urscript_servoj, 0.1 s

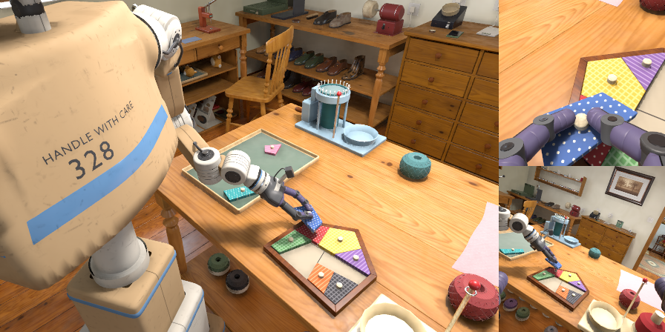R joints 23 57 -13 87 -72 51 98, 371 -261 336, 14 99 -7, 95 -11 28, 126, tips 0 -74 146, 0 74 147. L joints -15 21 -34 111 45 -40 100, 380 298 79, 78 17 -60, 22 -98 0, 9, tips 0 13 146, 0 -13 147. Torso joints 617. Base. Camera 449 -389 724, -26 77 -59, 95 30 -3
servoj([0.3932, 0.9897, -0.2249, 1.5121, -1.2577, 0.8852, 1.7115]) # right
rq_move(0) # right
set_thumb([0.000, -0.074, 0.146]) # right
set_index([0.000, 0.074, 0.147]) # right
servoj([-0.2684, 0.3683, -0.5989, 1.9428, 0.7792, -0.7018, 1.7537]) # left
rq_move(236) # left
set_thumb([0.000, 0.013, 0.146]) # left
set_index([0.000, -0.013, 0.147]) # left
set_torso([0.617])
set_base([0.000, 0.000, 0.0000])

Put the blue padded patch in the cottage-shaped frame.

servoj([0.3929, 0.9896, -0.2265, 1.5107, -1.2575, 0.8862, 1.7092]) # right
servoj([-0.2044, 0.1014, -0.7017, 1.8351, 1.0562, -0.6103, 1.4930]) # left
rq_move(255) # left
set_thumb([0.000, 0.008, 0.144]) # left
set_index([0.000, -0.008, 0.144]) # left
set_base([0.000, 0.000, -0.0001])
